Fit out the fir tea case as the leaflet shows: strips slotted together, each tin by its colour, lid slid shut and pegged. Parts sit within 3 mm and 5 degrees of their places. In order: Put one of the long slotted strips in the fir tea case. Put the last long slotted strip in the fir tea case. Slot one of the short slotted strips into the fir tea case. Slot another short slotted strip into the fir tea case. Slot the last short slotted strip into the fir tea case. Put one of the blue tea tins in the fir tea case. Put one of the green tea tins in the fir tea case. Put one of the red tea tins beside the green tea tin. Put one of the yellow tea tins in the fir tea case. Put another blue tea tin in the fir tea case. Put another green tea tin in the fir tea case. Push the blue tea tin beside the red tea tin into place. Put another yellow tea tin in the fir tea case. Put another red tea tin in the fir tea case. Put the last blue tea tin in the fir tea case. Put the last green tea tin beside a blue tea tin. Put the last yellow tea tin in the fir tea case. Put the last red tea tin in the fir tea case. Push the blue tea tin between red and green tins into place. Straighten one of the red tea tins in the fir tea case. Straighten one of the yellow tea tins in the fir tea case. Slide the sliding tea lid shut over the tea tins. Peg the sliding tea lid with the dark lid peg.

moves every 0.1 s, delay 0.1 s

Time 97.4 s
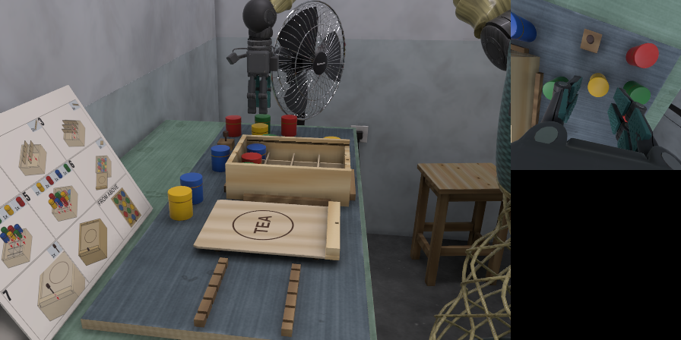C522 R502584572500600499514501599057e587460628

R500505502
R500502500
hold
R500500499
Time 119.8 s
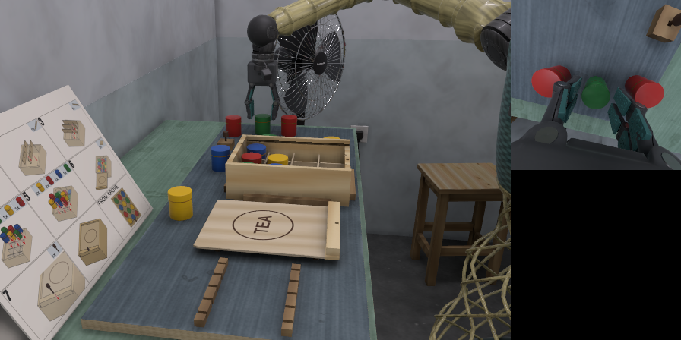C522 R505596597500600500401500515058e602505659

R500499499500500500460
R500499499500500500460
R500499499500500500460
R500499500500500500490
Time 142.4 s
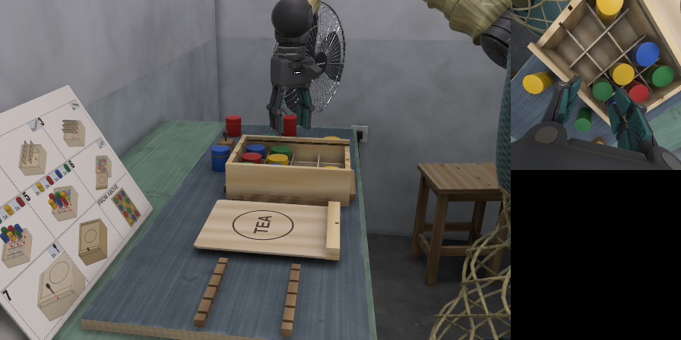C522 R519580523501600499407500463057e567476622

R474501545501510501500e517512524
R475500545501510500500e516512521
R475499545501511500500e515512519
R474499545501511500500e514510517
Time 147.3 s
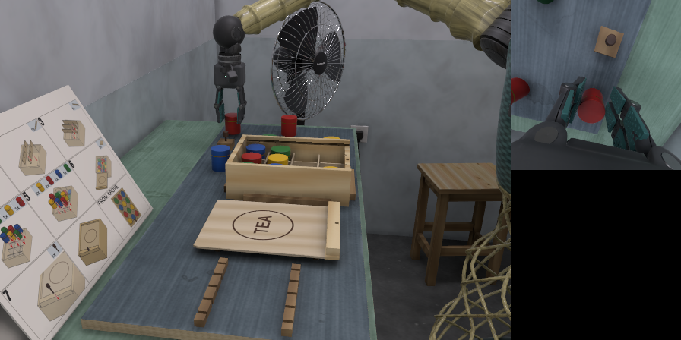C522 R482594587500600500401500514045e580496644

R502459496500501500500e509490502
R506458493500502500500e509490502
R514465482500505499500e508487500
R523474470500509499500e506486498
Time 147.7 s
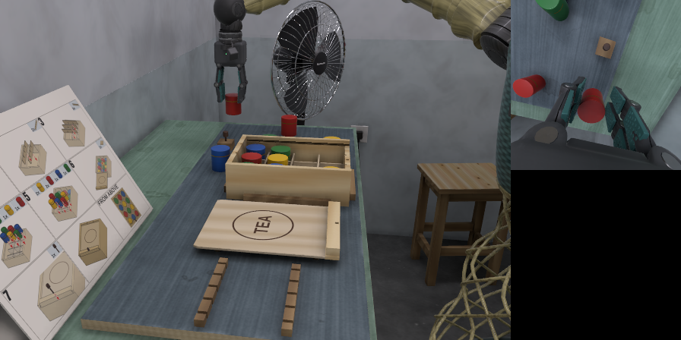C522 R483578586499600499401500516045e584491645

R528485461501511500500e504487497
R531493458500512500500e501488495
R532499457500513499500e499487493
R532500457499513499500e497487491
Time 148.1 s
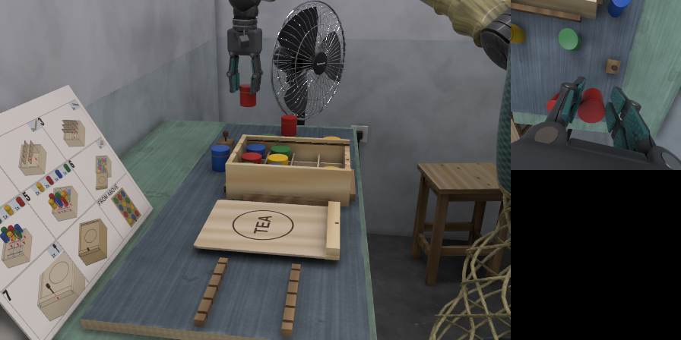C522 R494570571499600500405499531045e586486644

R532500457499512499500e496487490
R532500456499512499500e494485488
R532500456499513500500e492484485
R532500456500513500500e491482483
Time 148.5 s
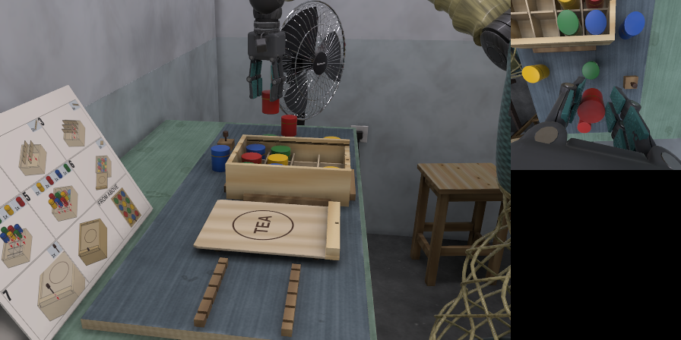C522 R508570553500600500412500548045e585479640

R532500457499513499500e490481481
R532500456499513499500e489480478
R532500456499512500500e488479475
R532501457499512500500e488478472
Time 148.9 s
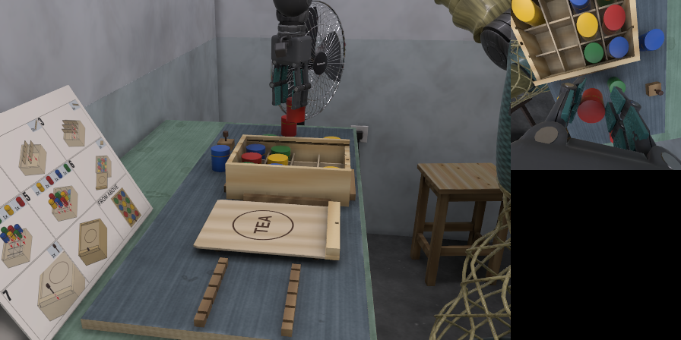C522 R522570535500600500424500565045e581470631

R530502459499512499500e487479470
R527504463499511499500e487482471
R520507471499508499500e488487476
R514508481499505500500e491493483
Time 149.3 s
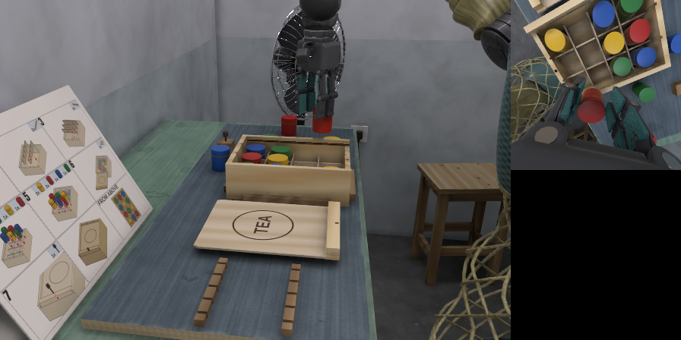C522 R535571518500600500436500577045e575461618

R507507490499503500500e494498491
R503505496e496501496
Re498502499
hold
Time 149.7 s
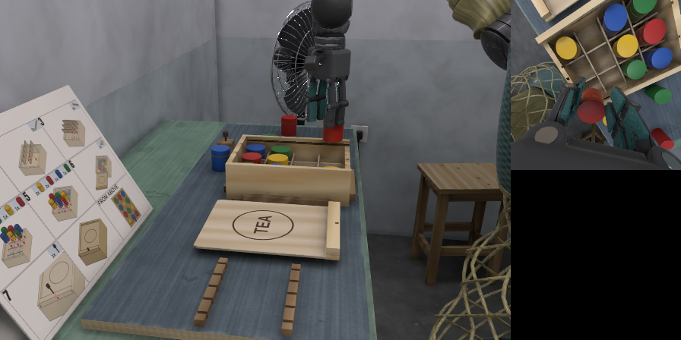C522 R539574512500600499440501580045e573459613

hold
hold
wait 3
R500505499501500500500
R500512499
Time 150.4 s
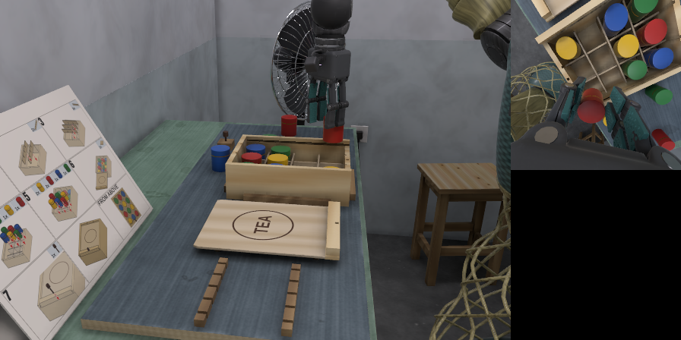C522 R539574512500600499440501580045e572459613

R500521499501500500500
R500527499e485509491
R500530499e484512492
R500529500e485511492
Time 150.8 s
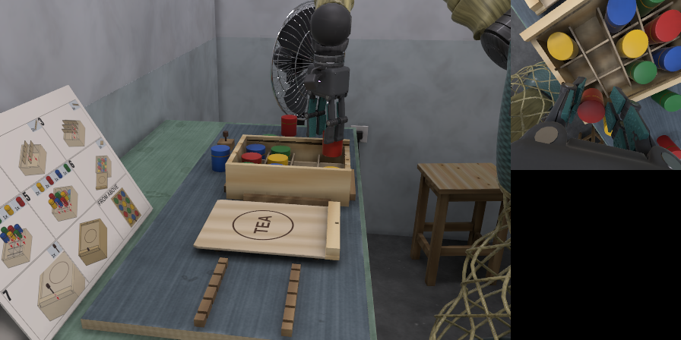C522 R539584512501600501440500580045e568461609

R500522500
R500514500500500500500
R501509500
R500506500
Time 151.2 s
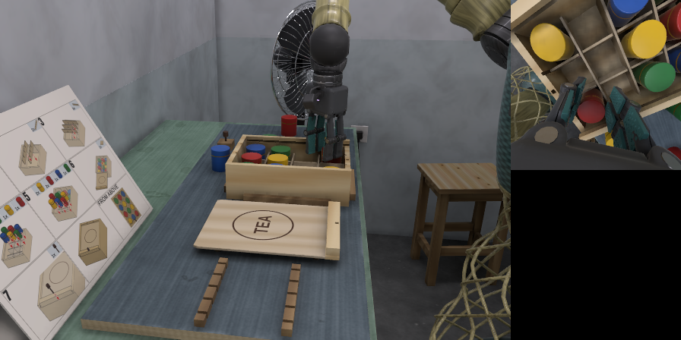C522 R539593512501600500440500580045e563464606

hold
hold
hold
R501500500500500500510
R500500500500500500506
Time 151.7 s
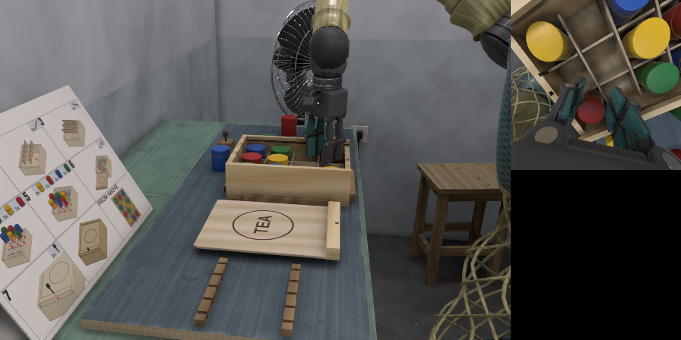C522 R539594512501600500440500580045e562465606

hold
hold
hold
hold
R501494499
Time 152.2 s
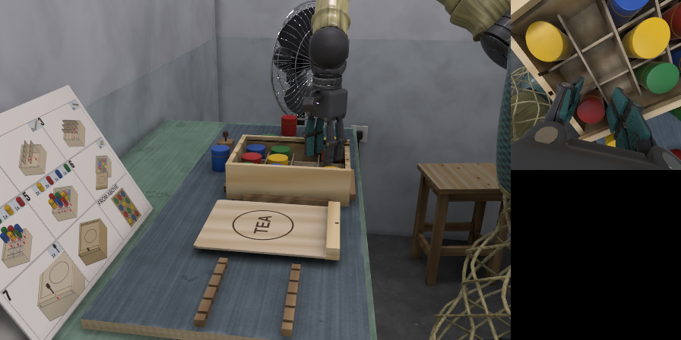C522 R539594512501600500440500580051e562465606

R501487499
R501479500e511494508
R498474500500501500506e513494510
R488474503500503500500e511495509
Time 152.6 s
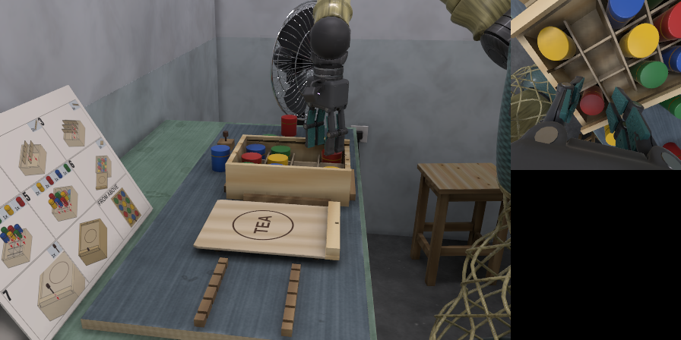C522 R540588512501600500441500580051e565463607

R476477505500506500500e508497507
R464486509500509500500e503501505
R454493511500511500500e497505500
R450497512500512500500e492506497
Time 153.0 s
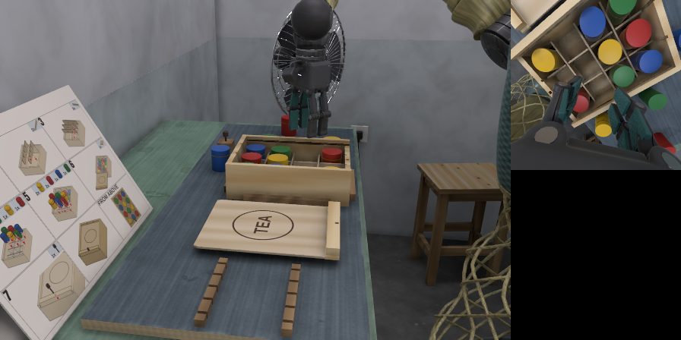C522 R527580515501600500449500586057e568462611

R450499512500512500500e490506495
R451500512500512501500e489507493
R451500512501513501500e489507492
R451500512501513501500e488508491
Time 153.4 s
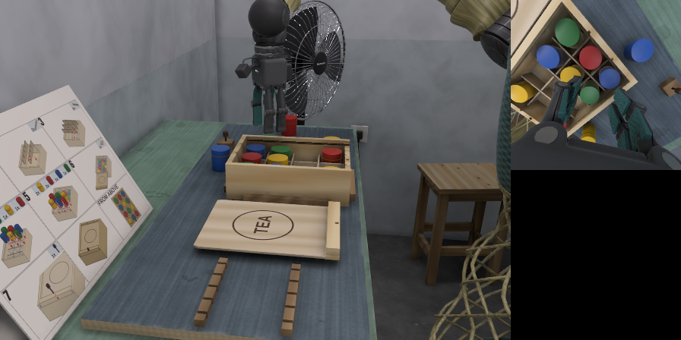C522 R505579520501600500466501594057e564465609

R451501511500512501500e487508490
R455505510500511501500e486509489
R461509509500510501500e486509489
R473512506500507501500e488509492
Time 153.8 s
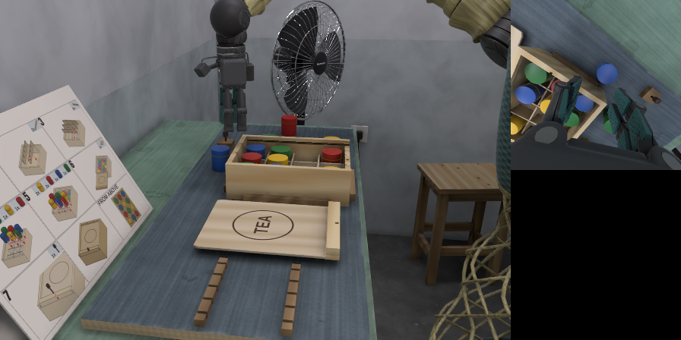C522 R485581525501600500483500599057e558469605

R485512503
R494510501500501501500
R498506500500501501500
hold
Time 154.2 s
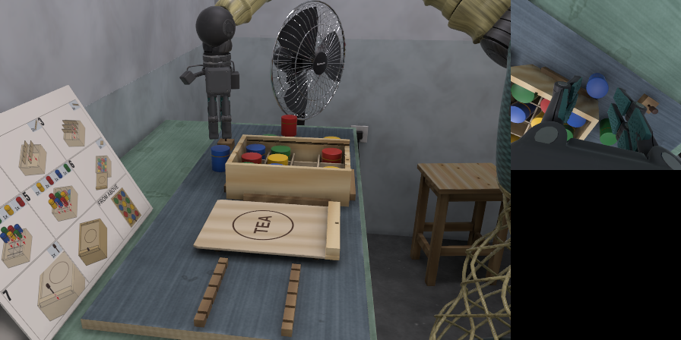C522 R479586527501600500488500599057e554472602

hold
R501500500
hold
hold
hold
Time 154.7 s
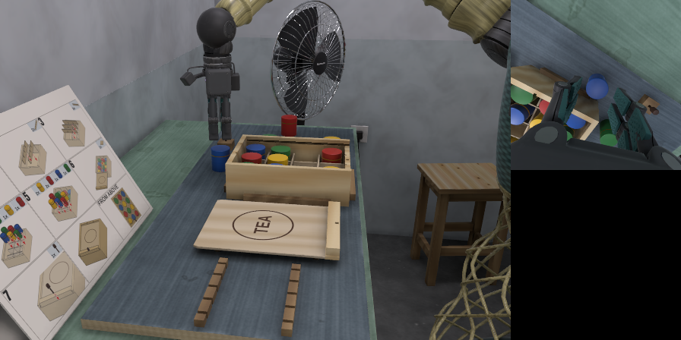C522 R479586527500600500488500599057e554472602

R500503500
R501508501
R501514502
R500517502
R500515501e495508499
